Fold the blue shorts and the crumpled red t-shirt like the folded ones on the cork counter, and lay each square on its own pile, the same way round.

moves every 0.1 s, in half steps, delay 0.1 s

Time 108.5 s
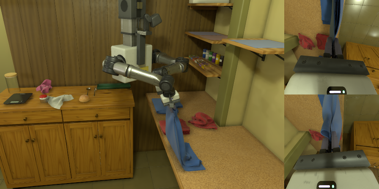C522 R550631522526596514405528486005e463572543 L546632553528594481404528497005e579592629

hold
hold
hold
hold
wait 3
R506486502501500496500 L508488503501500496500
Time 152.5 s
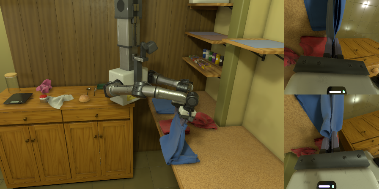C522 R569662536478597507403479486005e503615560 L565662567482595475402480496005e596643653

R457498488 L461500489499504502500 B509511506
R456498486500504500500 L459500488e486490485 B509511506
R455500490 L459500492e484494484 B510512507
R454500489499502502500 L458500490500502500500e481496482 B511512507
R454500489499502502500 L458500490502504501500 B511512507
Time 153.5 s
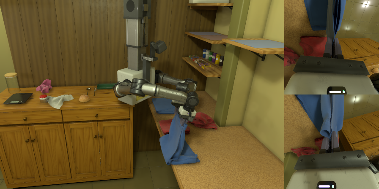C522 R569663536479597508403480485005e500608551 L565663567482595475402480497005e605641650

R457500491 L459500492499502502500 B510511507
R460500491500502500500 L461500492500502500500 B510511506
R460498491 L461500492500504500500 B509510505
R464498492502502501500 L467498491 B509509505
R467500494502502501500 L470500493 B508508505
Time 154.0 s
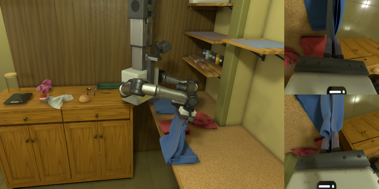C522 R569662536478597507403480485005e500607548 L565663567482595475402480497005e608641649

R470500493 L472500495 B507508505
R474500496499502502500 L475500497500502500500 B507507504
R476500495 L478500496 B506506503
R482498494500502500500 L483498493 B504505503
R485500497 L485500497 B504504502
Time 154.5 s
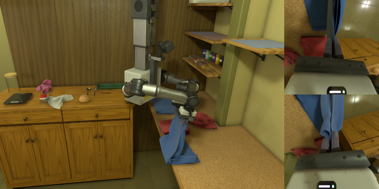C522 R569663536478597507403479485005e500606547 L565663567482595475402480497005e610640648

R488500499 L488500499 B503502501
R495498497 B502501501
R497498498
L497500500
hold
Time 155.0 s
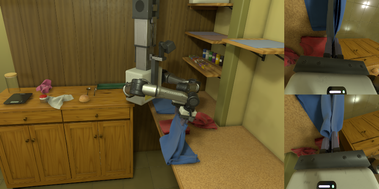C522 R570663536478597508403479485005e500607546 L566662567482595475402480496005e611640648

hold
hold
hold
hold
hold
R513510502500500507500 L513510502500500507500
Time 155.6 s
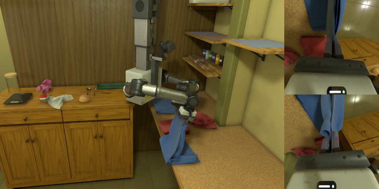C522 R569663536478597508403479485005e500607546 L565662567482595475402480496005e611640648

R529520504498500513500 L529520504498500513500
R541528508498500516500 L541528508498500516500
R546530508498500516500 L546530508498500516500
R547534509497500515500 L549534508498500516500
R549536511497500515500 L550536509498500516500
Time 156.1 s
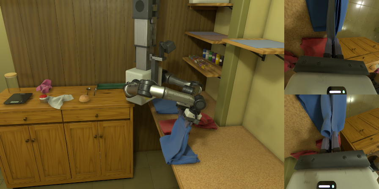C522 R577668537468594507406469486005e513609549 L573668568472592474405470496005e617647653

R546538508498500516500 L547538509497500515500
R541538508499500514500 L541538508498502513500
R537538507497500510500 L535538506499502512500
R533538506497500508500 L533538506499500509500
R530540507498500506500 L533540506498498506500
